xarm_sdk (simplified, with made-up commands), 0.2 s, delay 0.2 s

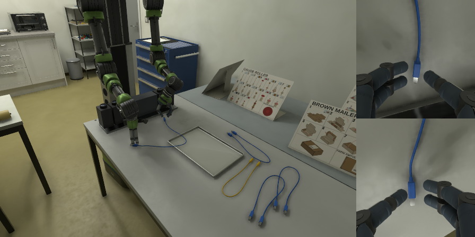R 501 -299 766, 14 -4 -99, 80 -58 13, 22, tips 0 -20 145, 12 19 147, -12 19 147. L 412 15 770, 0 0 -100, -54 -84 0, 22, tips 0 20 146, 12 -19 146, -12 -19 147. Base. Camera 1310 -827 1479, -58 63 -51, 72 69 3
right.set_servo_cartesian([501.1, -299.3, 766.3, 172.4, -2.9, 54.3])
right.set_gripper_position(149)
right.move_thumb(0.0, -20.2, 145.3)
right.move_index(11.5, 19.0, 146.7)
right.move_middle(-11.5, 18.9, 146.8)
left.set_servo_cartesian([411.9, 15.5, 770.3, -179.8, 0.2, -32.4])
left.set_gripper_position(146)
left.move_thumb(0.0, 20.0, 145.6)
left.move_index(11.5, -18.9, 146.4)
left.move_middle(-11.5, -18.7, 146.8)
base.move(0.0, 0.0, 0.0)

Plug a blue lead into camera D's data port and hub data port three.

right.set_servo_cartesian([500.9, -299.2, 766.4, 172.4, -2.9, 54.4])
right.set_gripper_position(148)
right.move_thumb(0.0, -20.3, 145.2)
right.move_index(11.5, 19.3, 146.9)
right.move_middle(-11.5, 18.8, 147.0)
left.set_servo_cartesian([413.4, 19.1, 757.9, -188.2, 0.1, -33.1])
left.set_gripper_position(96)
left.move_thumb(0.0, 16.6, 145.6)
left.move_index(11.5, -15.5, 146.4)
left.move_middle(-11.5, -15.3, 146.8)
base.move(0.1, 0.0, 0.0)
